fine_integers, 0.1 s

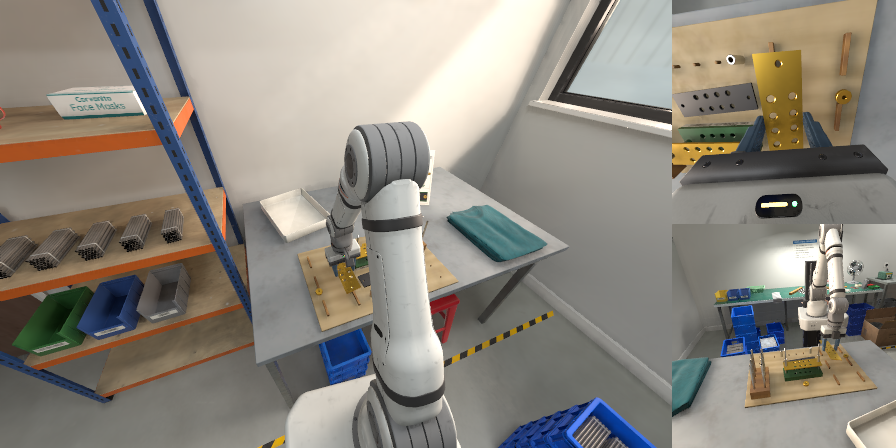R 506 -11 910, 1 -9 -100, -13 99 -9, 54. Base. Camera 7 131 1559, 75 -17 -64, -22 -98 0
50585,-1051,90993,-2020,31239,-1375,5364,0,0,0

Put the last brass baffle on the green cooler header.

50580,-1145,96271,-1475,31286,-1378,4285,-5,0,0
